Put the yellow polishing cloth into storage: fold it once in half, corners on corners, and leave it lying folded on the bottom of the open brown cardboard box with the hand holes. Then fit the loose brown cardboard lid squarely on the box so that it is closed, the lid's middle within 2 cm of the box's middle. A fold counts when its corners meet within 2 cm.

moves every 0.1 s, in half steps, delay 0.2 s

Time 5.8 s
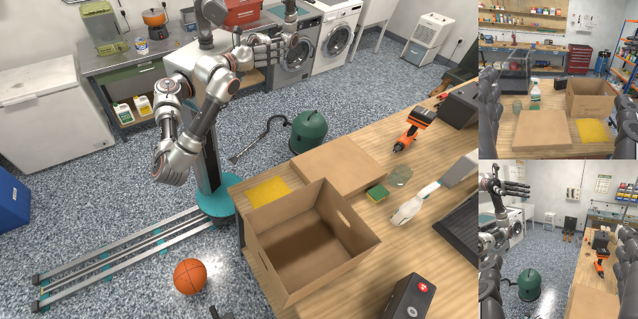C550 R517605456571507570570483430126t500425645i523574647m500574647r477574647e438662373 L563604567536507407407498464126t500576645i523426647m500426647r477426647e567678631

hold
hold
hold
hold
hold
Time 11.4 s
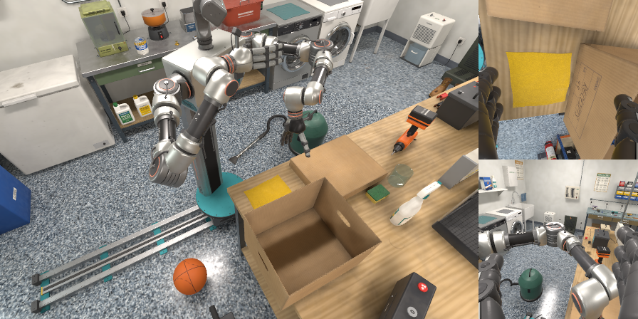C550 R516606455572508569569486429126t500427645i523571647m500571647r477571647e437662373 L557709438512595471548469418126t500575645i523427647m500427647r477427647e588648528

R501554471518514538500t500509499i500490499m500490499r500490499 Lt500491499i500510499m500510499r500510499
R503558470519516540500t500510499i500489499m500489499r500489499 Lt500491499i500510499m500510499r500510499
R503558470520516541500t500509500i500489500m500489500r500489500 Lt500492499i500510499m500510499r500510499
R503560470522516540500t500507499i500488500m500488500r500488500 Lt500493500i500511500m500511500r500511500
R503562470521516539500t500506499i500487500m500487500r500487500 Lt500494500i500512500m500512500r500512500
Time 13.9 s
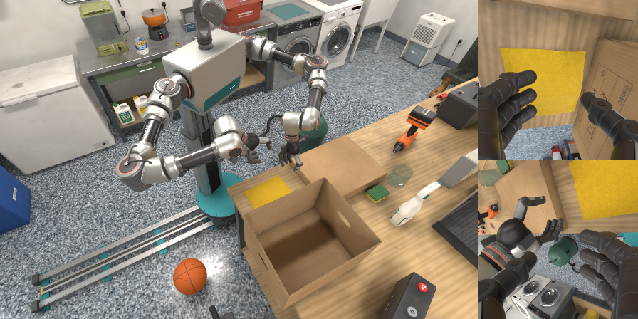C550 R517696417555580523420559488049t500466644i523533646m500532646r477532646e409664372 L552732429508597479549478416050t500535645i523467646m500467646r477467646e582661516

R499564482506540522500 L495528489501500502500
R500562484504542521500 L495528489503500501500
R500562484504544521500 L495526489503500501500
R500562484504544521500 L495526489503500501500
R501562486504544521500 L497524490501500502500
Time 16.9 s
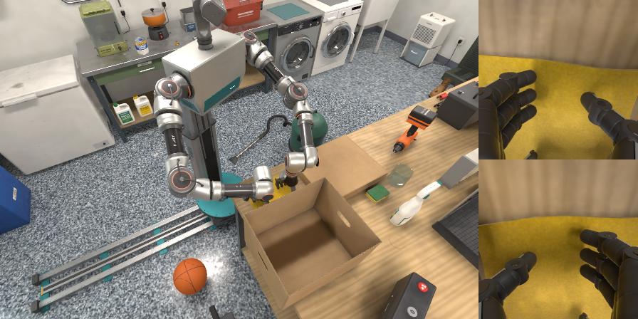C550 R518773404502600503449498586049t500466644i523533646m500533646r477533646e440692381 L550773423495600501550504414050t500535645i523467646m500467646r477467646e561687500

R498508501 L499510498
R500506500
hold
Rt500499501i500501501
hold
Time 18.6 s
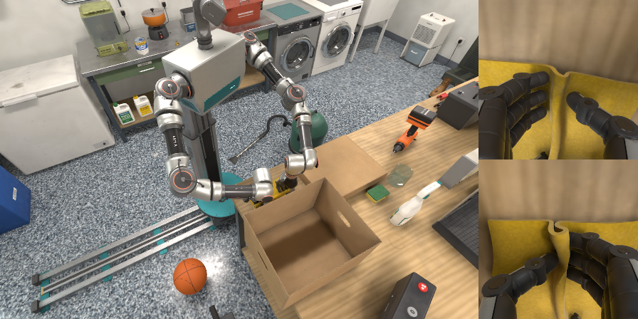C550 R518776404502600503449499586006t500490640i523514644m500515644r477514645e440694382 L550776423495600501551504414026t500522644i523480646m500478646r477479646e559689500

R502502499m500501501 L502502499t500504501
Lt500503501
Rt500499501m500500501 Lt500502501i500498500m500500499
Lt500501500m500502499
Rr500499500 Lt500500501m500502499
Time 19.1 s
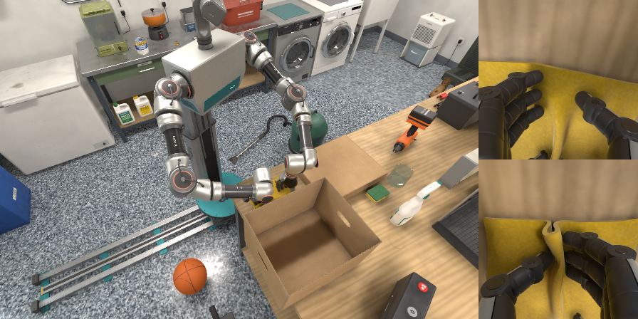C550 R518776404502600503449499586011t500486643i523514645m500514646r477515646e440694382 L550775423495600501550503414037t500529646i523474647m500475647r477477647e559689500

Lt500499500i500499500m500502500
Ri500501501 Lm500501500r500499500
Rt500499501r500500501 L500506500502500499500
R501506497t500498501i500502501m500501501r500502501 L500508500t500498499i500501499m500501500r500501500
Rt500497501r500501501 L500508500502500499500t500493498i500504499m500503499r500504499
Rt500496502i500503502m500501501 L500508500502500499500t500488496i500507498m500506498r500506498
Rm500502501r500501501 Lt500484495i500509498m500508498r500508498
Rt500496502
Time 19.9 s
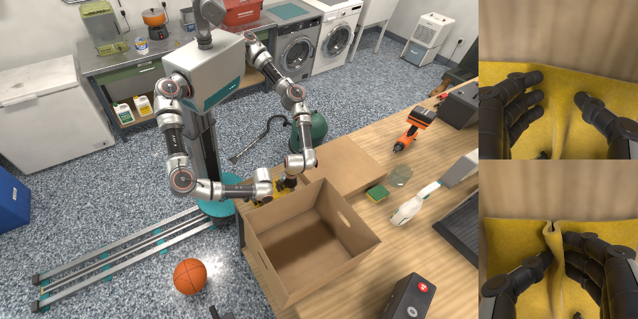C550 R518776404502600503449499586011t500485644i523514646m500515646r477515646e440694382 L550776423496600501551503414032t500526645i523475647m500477647r477477647e559689499

Lt500495499i500503500m500503500r500503500
R500508500t500499500i500501501m500500501r500499500 Lt500499501i500502500m500502500r500502500
Rt500500501 Lt500502502i500501501m500501501r500501501
Lt500500501i500502500m500501500r500502500
Rt500506498i500498500m500497499r500496499 Lt500494498i500504499m500504499r500504499
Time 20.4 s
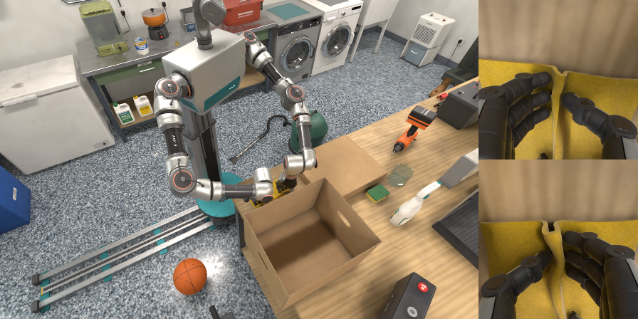C550 R519775404502600503449499586013t500484645i523514646m500514647r477515647e440694382 L550776423496600502551504414012t500514642i523484645m500484645r477485645e558689499

Rt500512495i500494498m500494497r500493497 Lt500495498m500504499
Rt500513494i500493498m500493497r500493497 Lt500497500i500502500m500503500r500502500
Rt500511495i500494498m500494498r500494498 Lt500498500i500502501m500503500r500502500
Rt500510496r500496499 Lt500492498i500505500m500506499r500505499
Rt500512495i500496499m500492498r500495499 Lt500488495i500508498m500509497r500508498
Rt500515492i500494498m500490497r500494498 Lt500483491i500510496m500512495r500510496
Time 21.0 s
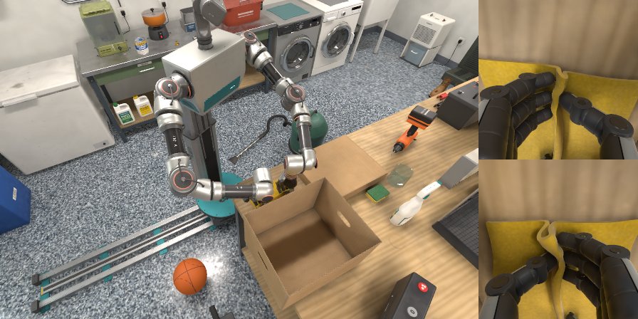C550 R519776404502600503449499586003t500491642i523507644m500511645r477507644e440694382 L550776423496600502551504414006t500510641i523487645m500486645r477488645e558689499

Rt500520489i500492497m500487495r500492497 Lt500481489i500511496m500515494r500511496
Rt500524485i500490496m500483494r500490496 L502502499t500481489i500509497m500517494r500510496
Rt500525484m500482493r500490495 Lt500481488i500507497m500518493r500510496
Rt500525484i500494497 Lt500480487i500505498m500519493r500510496
Ri500495498m500481493r500491496 Lt500480487i500505498m500520493
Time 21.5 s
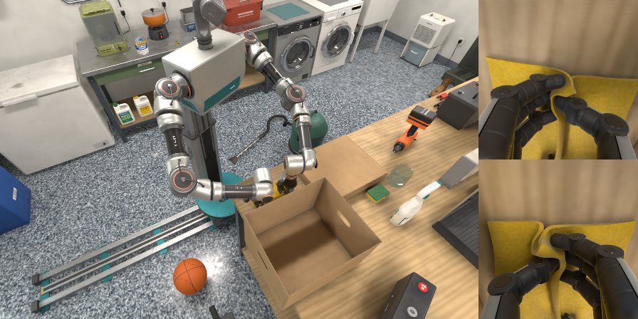C550 R519776404502600503449499586001t500493642i523500642m500512645r477503643e440694382 L550776423496600502550504414001t500504640i523499641m500486646r477495643e558689499

Lt500479487
Lm500521492r500510495
Rt500525484m500480493
hold
Rr500491495
Lr500511495
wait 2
R496496498 L503494501
R496486498 L503484501497498499500
R496474498496502498500m500479492 L503472501i500503499
R498462497 L504462502496500500500
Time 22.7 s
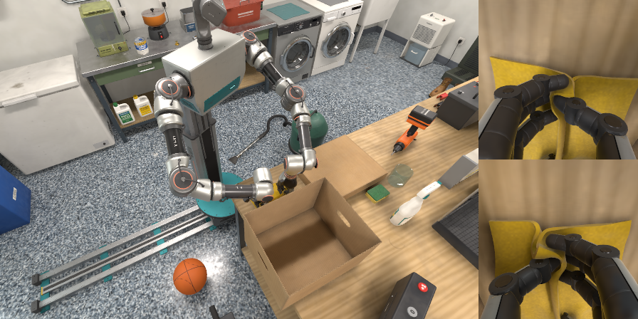C550 R519775404502600503448499586001t500495642i523496641m500513646r477502643e440694382 L550775423496600502550504414001t500504640i523502641m500485646r477497644e559688499

R499456494496500498500 L504456500495500499500t500479486i500503499
R499454491493500497500 L507454496493500497500m500522492
R503452489491502496500 L509450492493498497500
R504450488491502496500r500490495 L511448491492498495500
R503448486493502497500 L511448491492500495500r500511495
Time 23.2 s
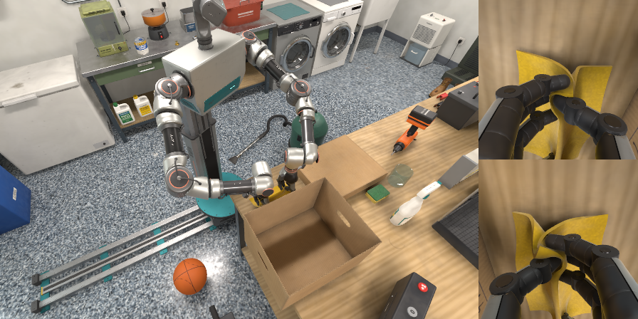C550 R519765403505600499449503586000t500495642i523496640m500513646r477502643e438689379 L550765422497600497551499414001t500504640i523503641m500485647r477496644e565683502

R503448486493500497500 L511450491492500495500
R503456489493500497500 L509456492495498496500
R502468492493502497500 L509466495496498498500m500523491
R499484494 L507482496
L504494500499500498500t500478486
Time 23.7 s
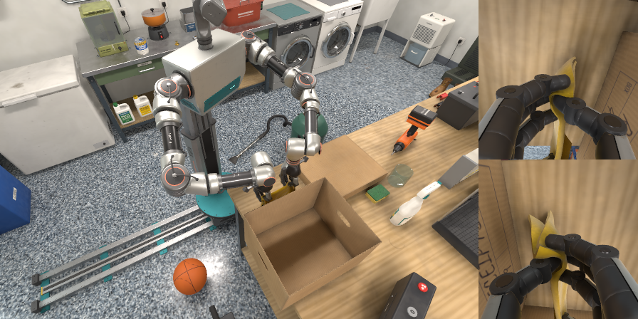C550 R521752400509599492449511585000t500495642i523496640m500513646r477502643e438683377 L552752419501600490551491414001t500504640i523503640m500485647r477497644e569675503

Li500503499
hold
Lr500512494
hold
Lt500478485
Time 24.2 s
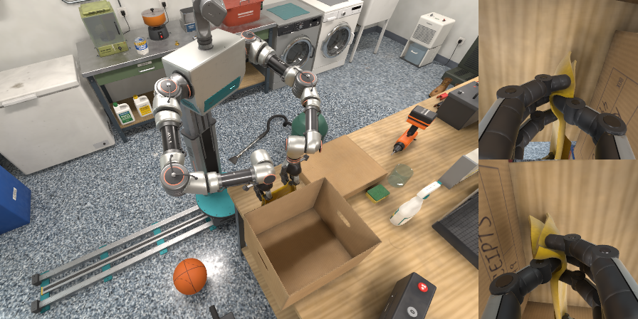C550 R521750400510599491450513586000t500495642i523496640m500513646r477502643e438682377 L552750418502599489551490414000t500503641i523504641m500485647r477497644e570673504

hold
hold
hold
hold
hold
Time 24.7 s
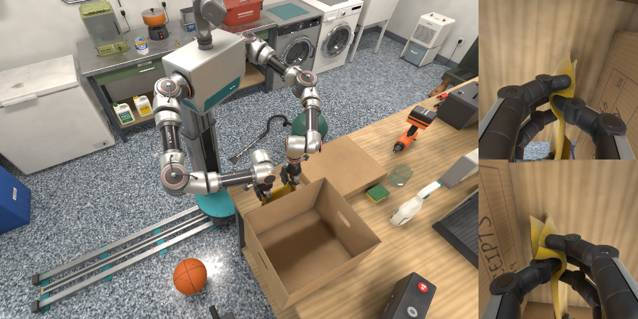C550 R521750400510599491450513586000t500495642i523496640m500513646r477502643e438682377 L552750418502599489551490414000t500503641i523504641m500485647r477497644e570673504

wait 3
R494512506496500498500 L501512509496500498500
R489526513492500495500 L494526518490498495500
R482538525486502492500 L491540527485498490500
R478548532482502490500 L484548535481498488500
R475550536482502490500t500524484 L480548540481498488500
R475544536483502492500 L480544540482498490500
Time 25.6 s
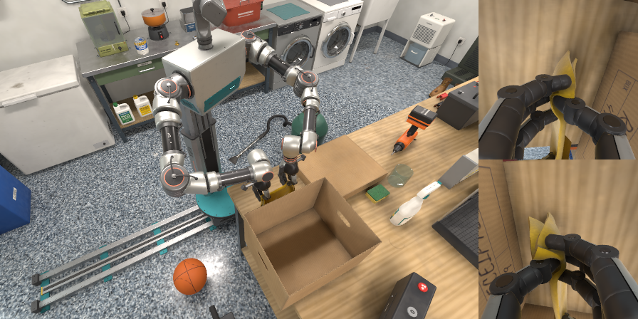C550 R519755403513598485451520585000t500495642i523496640m500513646r477502643e437685377 L551755421506598482550482416000t500503641i523504641m500485647r477497644e573675507

R475540536486500492500 L482540539485498490500
R474540534486500492500e503522510 L482538539488500491500
R475536532490502495500 L482536536490500495500
R478530530492502495500i500498499 L485532533493498497500
R482524525 L490524525496498498500
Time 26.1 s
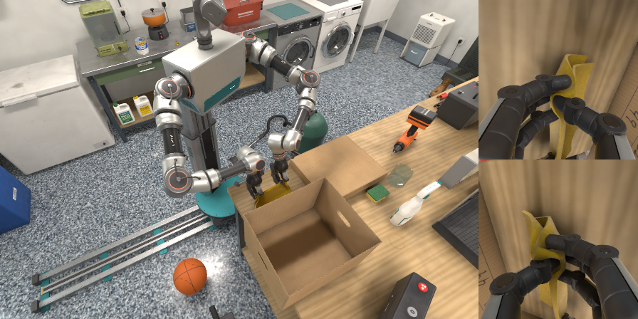C550 R513767413522593471453536581000t500495642i523496640m500513646r477502643e437692380 L545767431515593467548464420000t500503641i523504640m500485647r477497644e577680515

R487518517497500499500 L494518520498500497500
R492510507497500499500t500518489i500502501m500483494r500494497 L497510511t500484491i500498501m500519493r500507497
Rt500503498i500511504m500492498r500503501 Lt500499499i500490504m500510497r500498500
R497500499t500491503i500517506m500499500r500510503 L504498502t500510503i500483506m500502499r500491502
R497498499t500490503i500517506m500500499r500511503 Lt500512504i500483505r500490502
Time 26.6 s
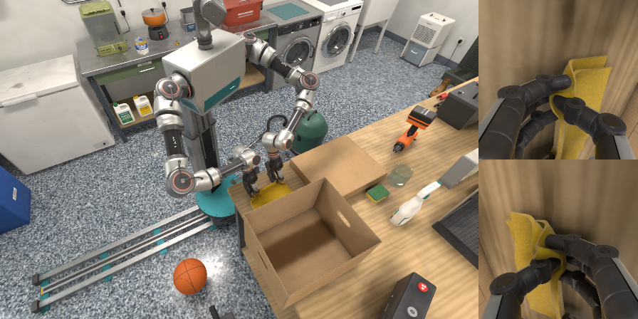C550 R510773419524591467454540579000t500495642i523496640m500513646r477502643e437697383 L541773437517591463547460422001t500504641i523504641m500485647r477497644e578683518

Rt500490503m500500499r500510503 Lt500512504i500486504r500491502
Rt500493502i500504501r500504501 Lt500509503m500501499r500496501
Rt500498501m500500501 Lt500503501i500499501r500499501
Rt500498500i500502500m500503501r500501500 Lt500502500i500499499m500497500r500498500
Li500500499
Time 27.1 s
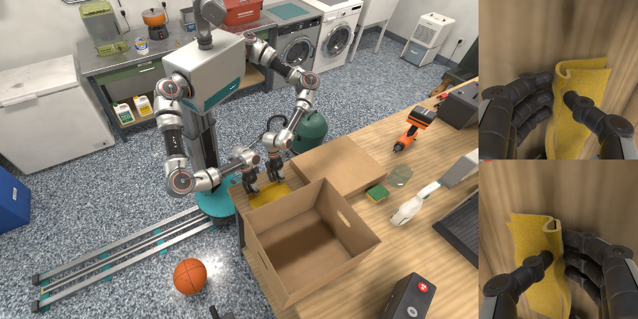C550 R509772419524591467455541579011t500484645i523514647m500513646r477514647e437697383 L542772438518591463548460422012t500516645i523484647m500487646r477486647e578683518

R500498500 L500498500
hold
Rt500499500i500502500m500501500r500502500 Lt500502500i500498500m500497500r500498500
Rt500497500i500503500m500503500r500504500 Li500497500r500497500
Lt500502500r500498500
L500498500
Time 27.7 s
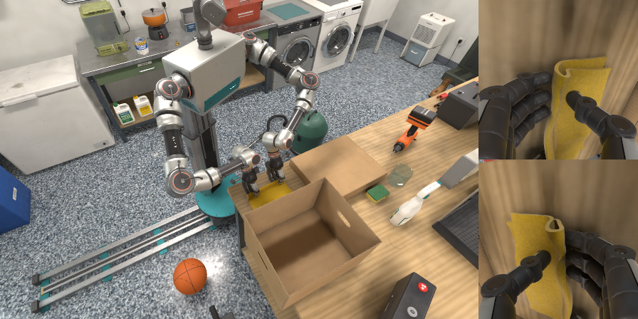C550 R510772418524591467455541579016t500482645i523516647m500516647r477516647e437696382 L542772438518591463548460422017t500518645i523484647m500484647r477483647e578683518

hold
Rr500500499
Rt500498499i500502499m500501499r500501499 Lt500502500i500498500m500498500r500498500
R500498500t500497500i500503500m500503500r500503500 Lt500503500m500497500r500497500
Rt500497500 Li500498500
Rm500502500
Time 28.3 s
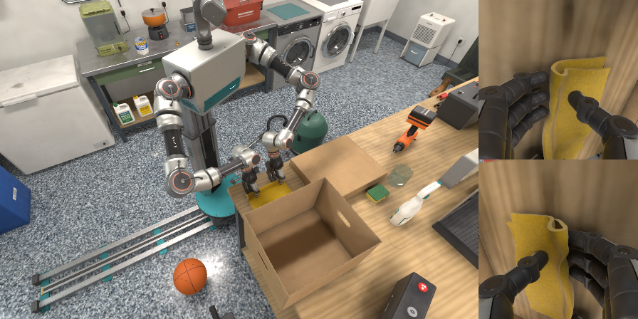C550 R509772418524591467455541579022t500479645i523519647m500519647r477519646e437696382 L542772438518591463548460422023t500521645i523480647m500481647r477481647e578683518

R500498500t500498500i500502500m500502500r500502500 L500498500t500502500i500498500m500498500r500498500
R498488504t500498500 L498488504i500498500m500498500
R494476509 L496474509
R489462513m500501500 L493460516e513472506
R489452516499496503500t500499500i500501500m500501500r500501500 L491452520t500502500i500498500m500499500r500498500e514468508
R492460510498482508500m500501500 L497456518503500501500i500499500m500499500e515470510
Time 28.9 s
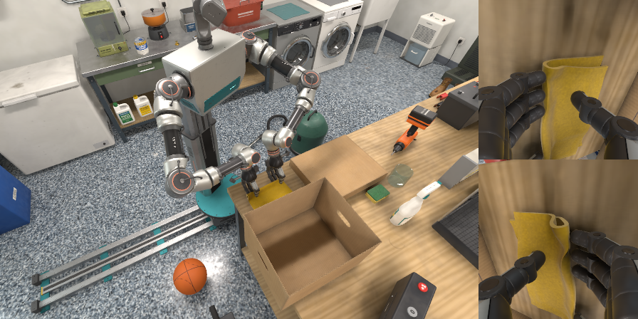C550 R509769419524591467455541579029t500476645i523522647m500522647r477523647e437696382 L541769438518591463548459422029t500524645i523477647m500477647r477478647e579681519

R498474501496466512500t500498500i500502500m500502500r500502500 L506466517505500504500i500499500m500498500
R506486491496452516500i500502500 L513474513507500503500t500502500i500498500m500498500r500498500
R513492487495442522500m500502500 L518480510508500505500
R514496484493438523500t500498500i500502500m500502500r500502500e512462488 L519482507508500505500t500503500i500497500m500497500r500497500
R512498486495436522500e512458488 L520482509508500505500i500499500m500499500r500499500
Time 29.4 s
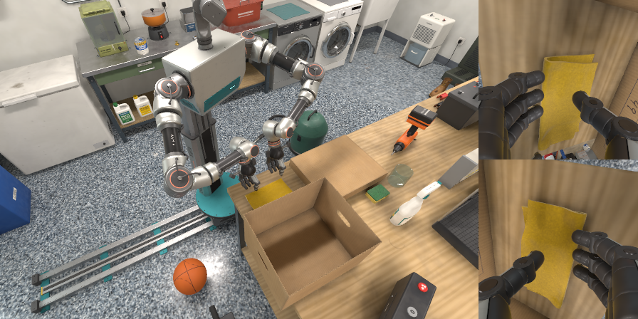C550 R508760421524593470434538565032t500474645i523524647m500524647r477524647e438689379 L542758444516593466548462421033t500526646i523476647m500475647r477475647e583674522

R512498486495436522500t500497500i500503500m500502500r500503500 L521482511508500505500t500504500i500497500m500497500r500497500
R512496486495438522500i500502500r500502500 L521482511508500505500t500502500i500499500m500499500r500499500
R512496486495438522500t500497500i500503500m500503500r500503500 L520482509508500505500t500504500i500496500m500496500r500496500
R512496486495436522500i500501500m500502500r500501500 L520482509508500505500t500501500i500498500m500498500r500498500
R512498486495438522500t500497500i500503500m500503500r500503500 L518482510508500505500t500504500i500496500m500496500r500496500
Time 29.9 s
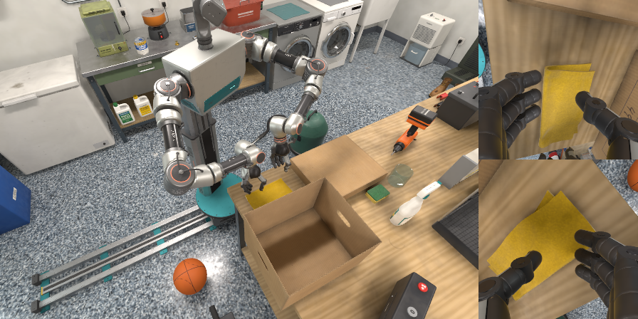C550 R511759417519596478403522511038t500471645i523527647m500527647r477527647e441679377 L547753446512595473550470418039t500530646i523472647m500473647r477472647e586670526

R512498486495440522500i500502500r500502500 L518482510508500505500t500501500i500499500m500499500r500499500
R510496489494452518500 L517486508507500503500t500503500i500497500m500497500r500497500
R508498493496466512500 L510490505504500502500
R504498495499482505500 L504496502
R499500498501496502500
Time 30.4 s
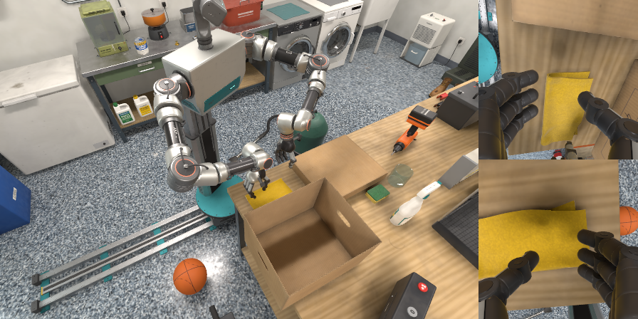C550 R514759413511598481410501456044t500468645i523530647m500530647r477530647e446673376 L552748449508598479551478417046t500532646i523469647m500469647r477469647e588667529

hold
hold
L500508481498502501500i500501500m500501500r500501500
L503518458495502503500t500498500i500502500m500502500r500503500
L503526440490502503500t500495499
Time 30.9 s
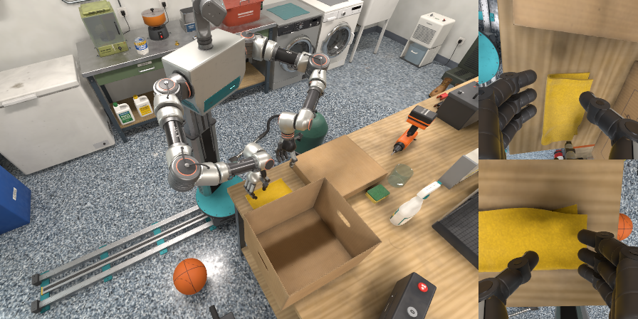C550 R514758413509598481414499449044t500468645i523530647m500530647r477530647e447672376 L552748449507598480551479417049t500534646i523467647m500467647r477467647e588667530

L504532430486502504500t500497500i500502500m500502500
L504534425484504505500t500495499i500503499m500503499r500503499
L503534423484504505500t500490498i500506499m500506499r500506499
L504534425484502505500t500499500i500501500m500501500r500501500
L503534428486502504500t500494499i500503500m500503500r500503500
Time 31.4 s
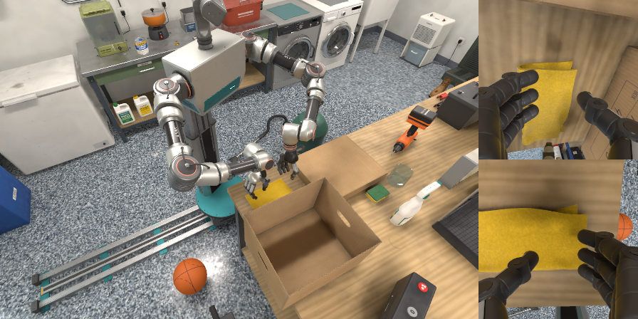C550 R515758413509598481414499450044t500468645i523530647m500530647r477530647e447672376 L553755433503596471550474417043t500530645i523470647m500470647r477470647e583675522

L503538440489502502500t500502500i500501500m500501500r500501500
L502542454492500502500t500502500r500501500
L502540468
L501534483
L500528493
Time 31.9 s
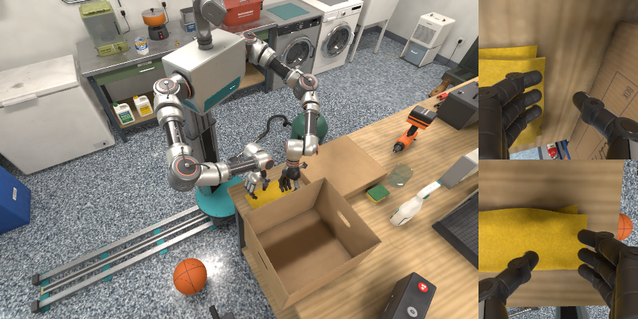C550 R515758413509598481414499450044t500468645i523530647m500530647r477530647e447672376 L554766415498593463549468419035t500526644i523473646m500474646r477474647e574685513

L501520497
L502512503
L507504508
L511500510
L512500512
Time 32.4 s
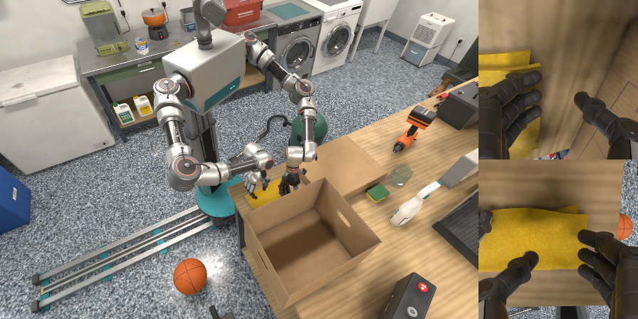C550 R515758413509598481414499450044t500468645i523530647m500530647r477530647e447672376 L554772413498592462549467419036t500528644i523474646m500474646r477474647e570690511

L509500511i500500501
L508498509
L507486508
L504472507
L501460513e522470513
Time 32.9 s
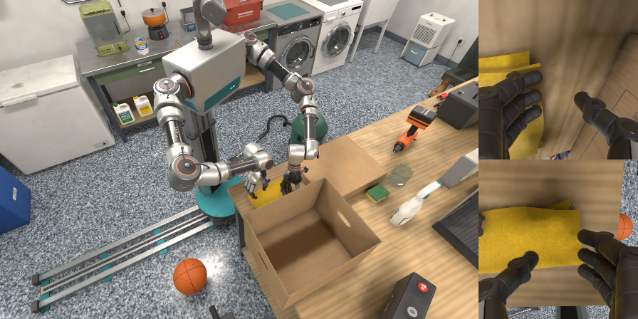C550 R515758413509598481414499450044t500468645i523530647m500530647r477530647e447672376 L556772416498592461549467420036t500528644i523474647m500474646r477474647e573689514

L502452522e529462520
L505446539
L507442554
L508442559
L508444559
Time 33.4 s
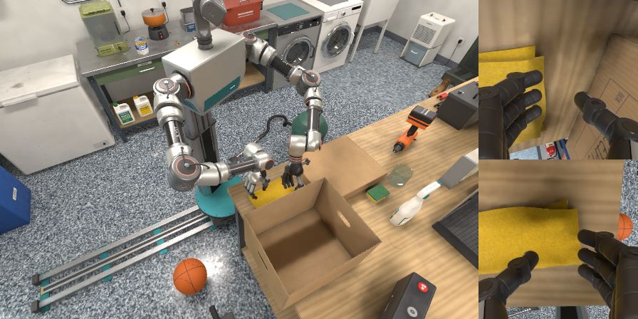C550 R514758413509598482414499450044t500468645i523530647m500530647r477530647e447672376 L557761421499592461549467420036t500528644i523474647m500474646r477474647e580681520

L505452551
L504464537
L503482520
L500494504
L500500500
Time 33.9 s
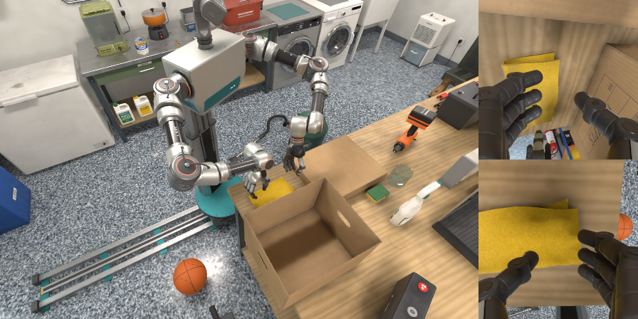C550 R515758413509598481414499450044t500468645i523530647m500530647r477530647e447672376 L559747436499592461550467420036t500528644i523474647m500474646r477474647e589672533

hold
R503500498 L499502498
R513504487498500492500 L498516485
R524508474495498484500 L496532467
R532510460493498476500 L493546450
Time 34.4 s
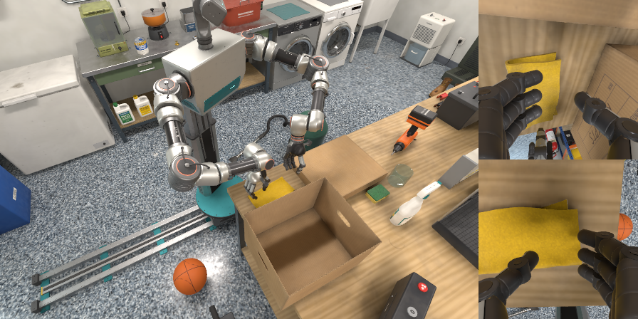C550 R515758413509598481414499450044t500468645i523530647m500530647r477530647e447672376 L559746436498592461549467420036t500528644i523474647m500474646r477474647e589672534

R540514450492498472500t500501500i500499500m500499500r500499500e478504495 L491556440497500499500
R541518452494498471500e482506497 L492558441
R535522458494500475500 L492556449
R525532471495500484500 L495548461
R514542480 L501540474
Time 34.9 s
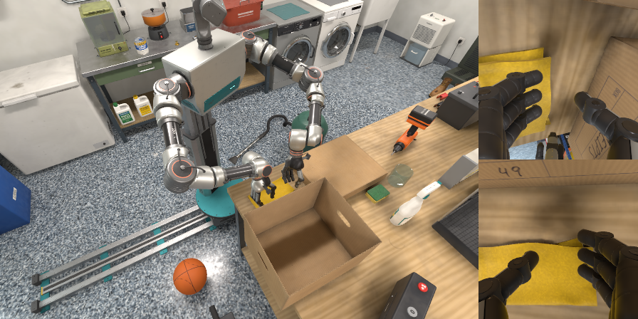C550 R525762402530592476416514448044t500468645i523530647m500530647r477530647e443674376 L558759423498592461549467420036t500528644i523474647m500474646r477474647e581681522

R505538490 L501534486
R502528496 L501528495
R500518500 L500520500
R499514503 L500512500
L500506500
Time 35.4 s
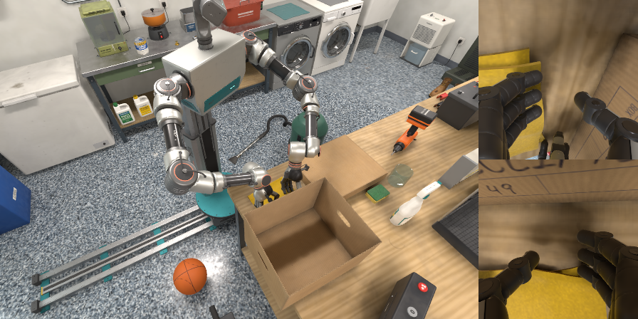C550 R529771396536590474417518448043t500469645i523529647m500530647r477529647e443679377 L557770417498592461549467420036t500528644i523474647m500474646r477474647e574688516

Rr500501500
hold
hold
R500504500 L504500502
Rr500502501 L508500505i500500499
